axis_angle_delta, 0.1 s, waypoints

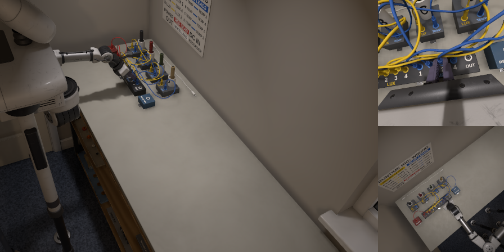R 687 378 912, 65 0 -76, 1 -100 1, 10. Base. Camera 81 -1036 2047, 42 59 -69, 86 -50 10

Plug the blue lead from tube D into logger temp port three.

position: -0.1 0.0 -1.7; rotation: 0.80 0.60 0.04 0.8; gripper: 0.0
base: -0.1 0.0 0.0
